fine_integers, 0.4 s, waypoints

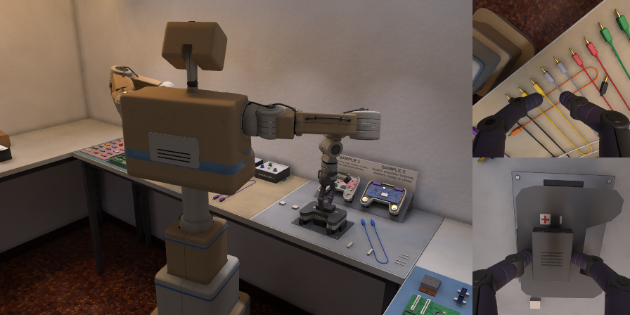R 253 -433 77, 0 0 -100, -97 24 0, 40, tips 0 -28 146, 0 29 146. L 316 315 141, 0 0 -100, 75 66 0, 18, tips 0 18 146, 0 -17 146. Base. Camera -1163 -710 793, 85 40 -35, 42 -91 0
25276,-43274,7655,-19372,24714,-34,3983,0,-2788,14609,0,2855,14634,31635,31541,14147,13007,28571,25,1833,0,1758,14616,0,-1736,14626,0,0,0

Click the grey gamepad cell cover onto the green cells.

25268,-43272,7243,-19398,24684,-50,2179,0,1260,12505,0,-2541,11268,31613,31583,14140,13112,28511,90,1752,0,1745,14610,0,-1682,14623,-6,21,12
